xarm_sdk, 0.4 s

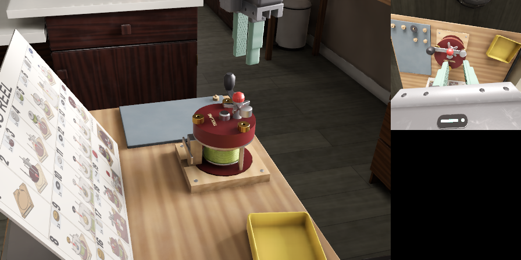R 538 127 242, 0 -1 -100, -63 78 0, 29. Camera 480 811 515, 17 -83 -53, -98 -21 1
arm.set_servo_cartesian([538.4, 126.8, 241.9, -179.8, -0.4, -141.1])
arm.set_gripper_position(228)

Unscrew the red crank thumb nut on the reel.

arm.set_servo_cartesian([539.4, 128.8, 233.0, -179.9, -0.1, -144.5])
